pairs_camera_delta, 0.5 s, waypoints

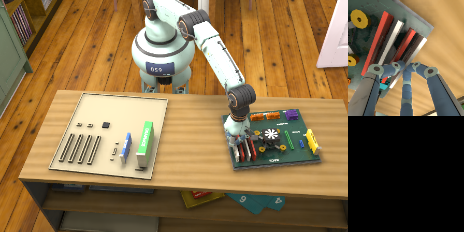R 240 105 1399, 3 68 73, -100 8 -4, 1, tips 0 -11 145, 4 5 145, -5 6 143. Base. Camera 1176, -4 -67 -74

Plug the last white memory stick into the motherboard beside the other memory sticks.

position x=+1 y=+18 z=+20 grip=+55 thumb thumb_x=+0 thumb_y=+39 thumb_z=-34 index index_x=-40 index_y=-27 index_z=-55 middle middle_x=+38 middle_y=-25 middle_z=-50 | base forward=+0 left=+0 turn_left=+0.0
